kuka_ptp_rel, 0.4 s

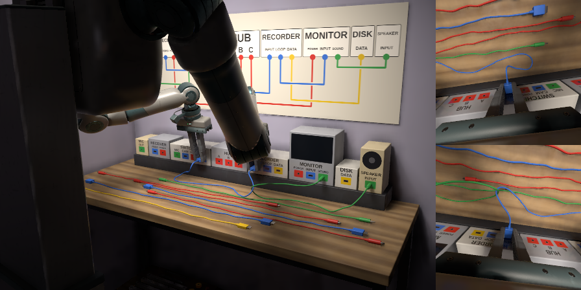R joints 38 -7 -38 71 10 -92 31, 681 49 85, 26 3 -96, -12 99 0, 20. L joints 34 30 -38 92 35 -93 40, 652 279 86, 22 4 -97, -12 99 1, 20. Torso joints 924. Base. Camera -462 -749 515, 74 62 -24, 64 -77 -3

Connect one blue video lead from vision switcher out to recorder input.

R: PTP_REL {A1 -0.03, A2 0.01, A3 -0.01, A4 0.07, A5 -0.01, A6 -0.03, A7 0.01}
R: GRIP(0.0)
L: PTP_REL {A1 -1.56, A2 0.91, A3 0.20, A4 3.04, A5 -0.01, A6 -0.82, A7 1.00}
L: GRIP(0.5)
SET_base({forward -0.3, left 0.1, turn_left 0.02})
